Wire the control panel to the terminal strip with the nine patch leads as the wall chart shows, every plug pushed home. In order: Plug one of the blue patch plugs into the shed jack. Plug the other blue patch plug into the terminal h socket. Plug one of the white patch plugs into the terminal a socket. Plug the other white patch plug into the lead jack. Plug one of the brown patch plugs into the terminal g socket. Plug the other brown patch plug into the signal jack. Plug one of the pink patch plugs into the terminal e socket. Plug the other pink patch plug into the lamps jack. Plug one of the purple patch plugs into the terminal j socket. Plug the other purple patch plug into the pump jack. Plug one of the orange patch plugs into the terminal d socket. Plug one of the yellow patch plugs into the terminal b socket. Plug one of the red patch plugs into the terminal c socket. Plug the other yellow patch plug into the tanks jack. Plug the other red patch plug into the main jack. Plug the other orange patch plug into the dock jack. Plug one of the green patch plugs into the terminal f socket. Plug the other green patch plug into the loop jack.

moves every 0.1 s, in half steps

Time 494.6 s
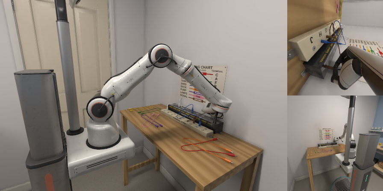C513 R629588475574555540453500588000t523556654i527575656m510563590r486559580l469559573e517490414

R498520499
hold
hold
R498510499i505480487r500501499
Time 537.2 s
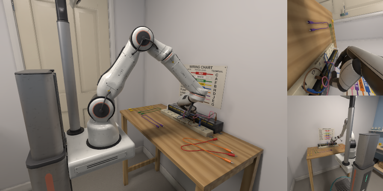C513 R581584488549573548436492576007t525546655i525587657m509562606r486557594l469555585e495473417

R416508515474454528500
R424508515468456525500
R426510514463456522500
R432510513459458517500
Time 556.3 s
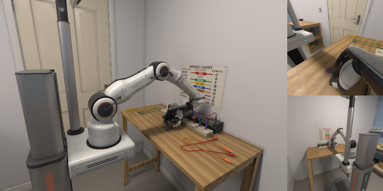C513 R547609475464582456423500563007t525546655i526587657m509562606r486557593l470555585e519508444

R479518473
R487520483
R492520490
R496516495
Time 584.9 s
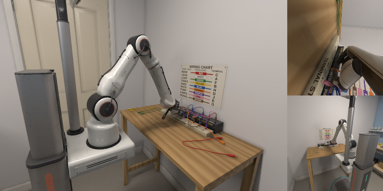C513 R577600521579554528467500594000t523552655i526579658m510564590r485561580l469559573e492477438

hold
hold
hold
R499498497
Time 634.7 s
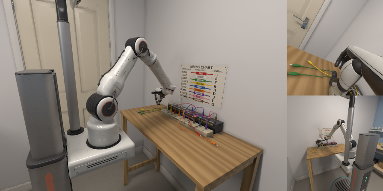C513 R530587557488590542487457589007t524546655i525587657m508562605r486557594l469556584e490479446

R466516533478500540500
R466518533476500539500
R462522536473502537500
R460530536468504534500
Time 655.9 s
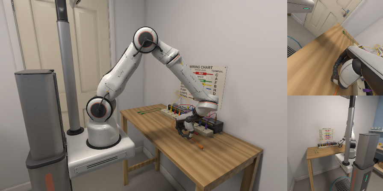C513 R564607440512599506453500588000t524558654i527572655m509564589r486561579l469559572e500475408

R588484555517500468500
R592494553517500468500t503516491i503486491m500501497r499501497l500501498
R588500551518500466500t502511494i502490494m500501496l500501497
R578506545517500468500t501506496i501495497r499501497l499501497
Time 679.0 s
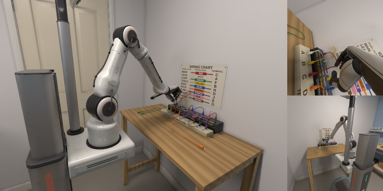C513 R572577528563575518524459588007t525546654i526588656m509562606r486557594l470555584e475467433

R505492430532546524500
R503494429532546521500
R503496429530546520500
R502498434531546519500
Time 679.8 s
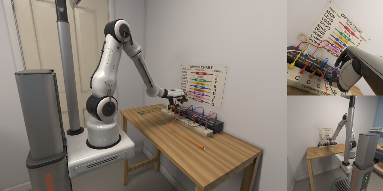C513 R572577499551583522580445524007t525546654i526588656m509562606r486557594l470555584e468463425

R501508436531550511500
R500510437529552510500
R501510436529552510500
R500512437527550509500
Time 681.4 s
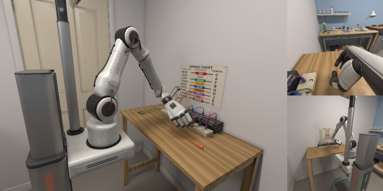C513 R573592444560580495502493400007t525546654i526588656m509562606r486557594l470555584e479469434

R508534428512558503500
R509544431510552503500
R512552437507544504500
R513552454503526502500
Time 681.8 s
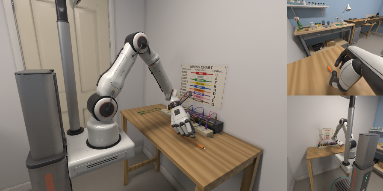C513 R575601429553582479464500407007t525546654i526588656m509562606r486557594l470555584e491475436

R510542476500508500500
R503524490
hold
hold
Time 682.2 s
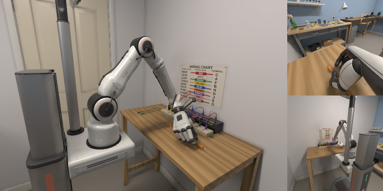C513 R577607426553582477461500408007t525546654i526588656m509562606r486557594l470555584e496479437

hold
R499498497
hold
R499488497
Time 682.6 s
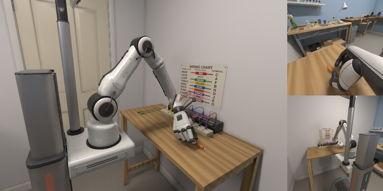C513 R577607425553582477461500408007t525546654i526588656m509562606r486557594l470555584e496479437

R503470499
R514450499496494495500
R536436498492488490500
R555428498488484486500
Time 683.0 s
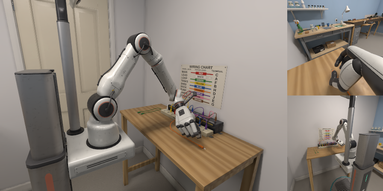C513 R582596425558579478466498406007t525546654i526588656m509562606r486557594l470555584e492475435

R569418497484480481500
R573412502480478479500
R573410507479478476500
R571408510480478474500
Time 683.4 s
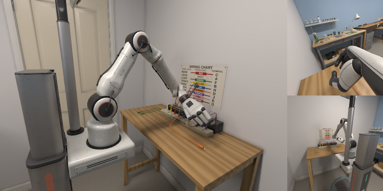C513 R599576426572566478481488403007t525546654i526588656m509562606r486557594l470555584e490474433

R568404515480476474500
R561402518480478474500
R558402521479478473500
R555400526480478472500
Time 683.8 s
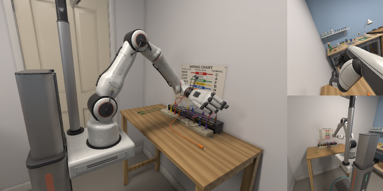C513 R614554431585549482494475403007t525546654i526588656m509562606r486557594l470555584e489472432

R550398530480478472500
R535420523486484477500
R514462511493492489500
hold
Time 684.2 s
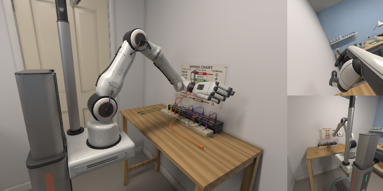C513 R620540436592537487500467406007t525546654i526588656m509562606r486557594l470555584e488472431

R498498499
hold
R506476506495494492500
R522434522487486483500
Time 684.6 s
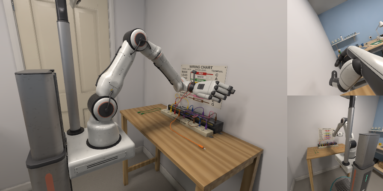C513 R622537437594533489502464407007t525546654i526588656m509562606r486557594l470555584e488472431

R529402536482482475500
R525396543480480474500
R519394546480478472500
R514392550480478472500
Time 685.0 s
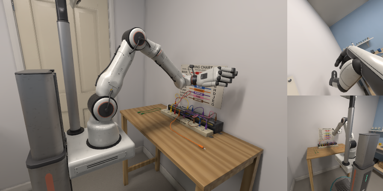C513 R628513448599514500507450414007t525546654i526588656m509562606r486557594l470555584e487471430

R509394552480480472500
R501396557480478472500
R494400560478478470500
R489400561479478469500
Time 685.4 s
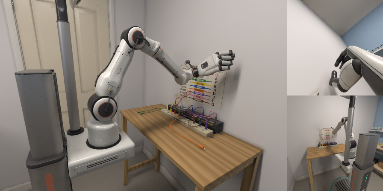C513 R628491461599495513507435424007t525546654i526588656m509562606r486557594l470555584e485470429

R482404564479478469500
R476406567476476469500
R468410572475476468500
R463416573475476468500
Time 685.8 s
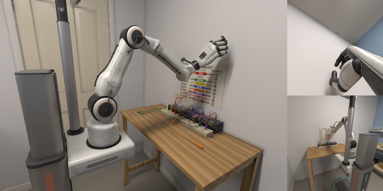C513 R623470478592478532503422438007t525546654i526588656m509562606r486557594l470555584e484469428

R456426576475474468500
R450434580473474467500
R443444583473474467500
R438454584470474468500
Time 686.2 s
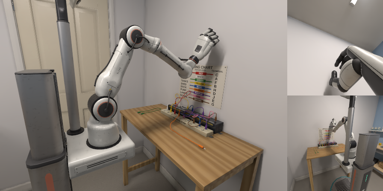C513 R611457497578467553493411455007t525546654i526588656m509562606r486557594l470555584e484469427

R432464585468472467500
R429476583467472469500
R424492583466470468500
R422504579464470467500
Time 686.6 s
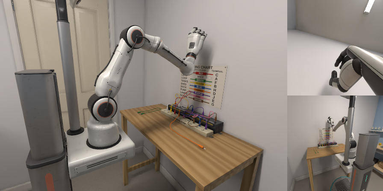C513 R595453517558467575478406475007t525546654i526588656m509562606r486557594l470555584e485469427

R421522576463470468500
R420536571462470470500
R421550565461470472500
R427562556461470472500
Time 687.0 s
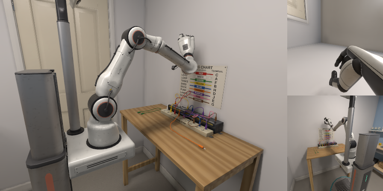C513 R577463534535481592461408496007t525546654i526588656m509562606r486557594l470555584e486470428

R429574548460470474500
R435584538461472476500
R440588527462472477500
R445596518461472479500
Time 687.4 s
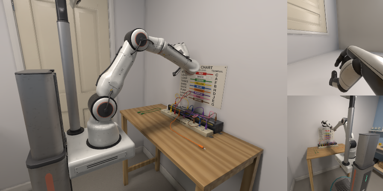C513 R563483542514504599444418511007t525546654i526588656m509562606r486557594l470555584e490472429

R451602508460474481500
R456604499460474481500
R460606490461474484500
R465608484463476485500
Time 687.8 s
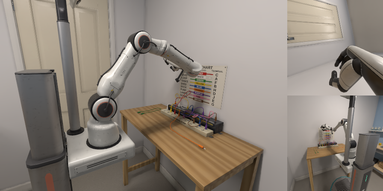C513 R553508542499531595431431521007t525546654i526588656m509562606r486557594l470555584e493474430

R471608475463478485500
R476604469462478486500
R479604462462478486500
R483604455462478486500
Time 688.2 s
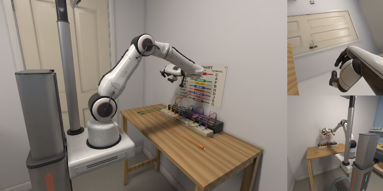C513 R547533534489556582421445526007t525546654i526588656m509562606r486557594l470555584e497477432

R486598450462480489500
R490596443462480489500
R495594439464480490500
R498590433464480490500
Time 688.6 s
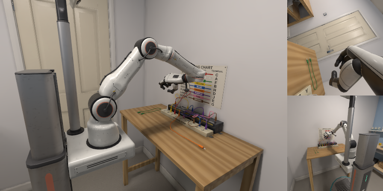C513 R546556521483576562413459526007t525546654i526588656m509562606r486557594l470555584e501481433

R501590428462480489500
R503582425462482489500
R507578418462480489500
R512572414462480489500
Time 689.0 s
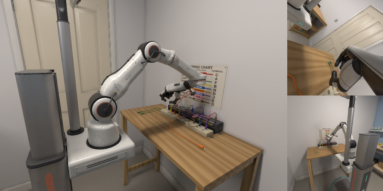C513 R547575503481591537407472522007t525546654i526588656m509562606r486557594l470555584e505485435

R516568412462480489500
R518564408461480491500
R522558406461480491500
R525552403461480488500
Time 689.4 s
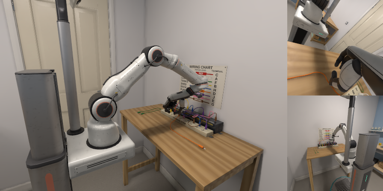C513 R552589481484598508402483514007t525546654i526588656m509562606r486557594l470555584e510489436

R530544404461480488500
R534538401461480488500
R539534400461480488500
R542528399461478488500
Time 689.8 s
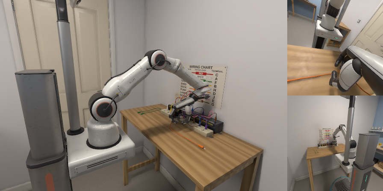C513 R561598457493597478400493502007t525546654i526588656m509562606r486557594l470555584e513494437

R546522400458478489500
R550516402458478489500
R551516407461478488500
R547518418467480489500
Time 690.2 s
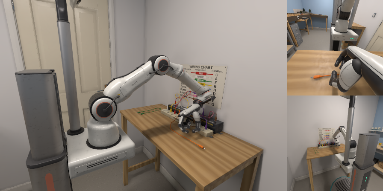C513 R572601435504587450401498488007t525546654i526588656m509562606r486557594l470555584e518501438

R536522440477486491500
R523530462487492495500
R509528482
R500514496499498497500
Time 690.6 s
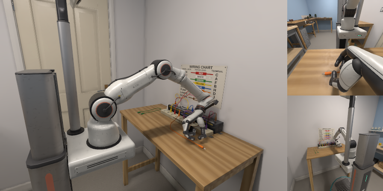C513 R577607427509582443401499483007t525546654i526588656m509562606r486557594l470555584e521506438

R497502501
hold
hold
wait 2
R497498501
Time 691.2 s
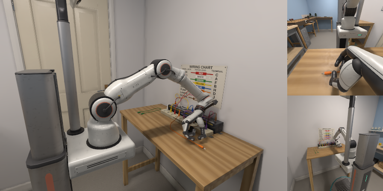C513 R577607427510582444401500483007t525546654i526588656m509562606r486557594l470555584e521506438

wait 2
R498500499
hold
R499500497
R508504484
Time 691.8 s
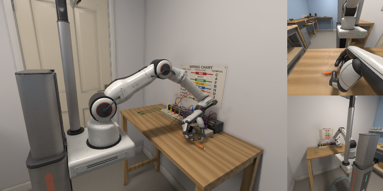C513 R577607427510582444401500483007t525546654i526588656m509562606r486557594l470555584e521506438

R514510469
R516518465
R515520472
R509520482
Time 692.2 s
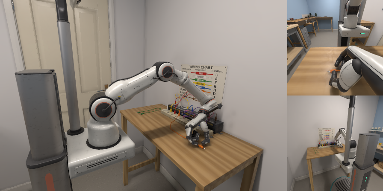C513 R581611421509582444401500483007t525546654i526588656m509562606r486557594l470555584e524509436

R502520492
R499516497
R498510499
Ri499500501
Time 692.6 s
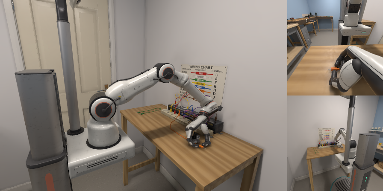C513 R581614420510582444402500483007t525547654i525587656m509562606r486557594l470555584e525510436

Rt499499501
Rt499505501i500496501
Rt499504501
Ri500496500
Rt499503500i500495500
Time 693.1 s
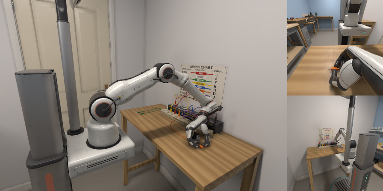C513 R581614421510582444402500483002t526550654i526584656m509562605r486557594l470555584e525510436

hold
Rt499499500i500501500
Rt499502499i501497499m500500499r500500499l500501499
Rt499505498i501494498m500500496r500500496l500501497
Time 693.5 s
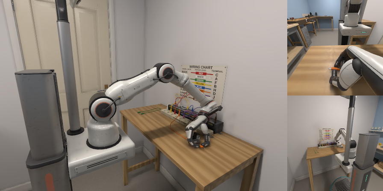C513 R581614421510582444402500483000t526550654i526582656m509562605r486557594l470555584e525510436

R497506498t499507497i501492497m500499495l501500496
Rm500500495r500500496l501501496
Rt499507498m500500495r500500496l501501496
Ri501494498m500500496r500501496l501501497
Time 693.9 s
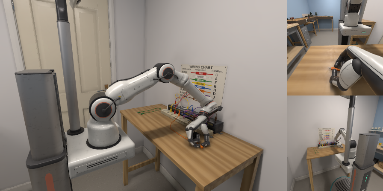C513 R581614420510582444402500483000t526552653i526579655m509562599r486557588l470557579e525510436

Rm500500496r500501496l500501497
Rm500500496r500501496l500501497
Rt499507497m500500496r500501496l500501497
R497494498m500500496r500501496l500501497
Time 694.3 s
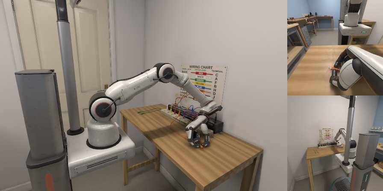C513 R581614421510582444402500483000t526552654i526579656m509562593r486558583l470558575e525510436

R497474498
R497446505505502496500t500507498m500502498r499502498l500501498
R496424519519508492500t500506498i501495498m500502498
R492414537533514487500i501494498r499502499
